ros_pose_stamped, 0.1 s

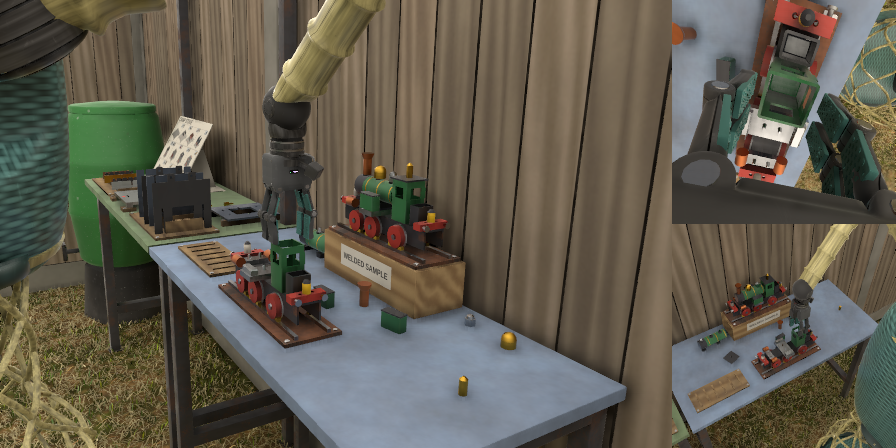R 565 -106 182, 0 0 -100, -96 28 -1, 60. Base. Camera -166 -903 484, 71 65 -26, 68 -73 2
pose: {position: {x: 0.5651, y: -0.1057, z: 0.1821}, orientation: {x: -0.598, y: 0.801, z: -0.002, w: 0.001}}
gripper: {position: 0.0599}
base: {forward: 0.0000, left: 0.0000, turn_left: 0.000}

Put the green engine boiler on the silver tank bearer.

pose: {position: {x: 0.5813, y: -0.0838, z: 0.1974}, orientation: {x: -0.598, y: 0.801, z: -0.002, w: 0.000}}
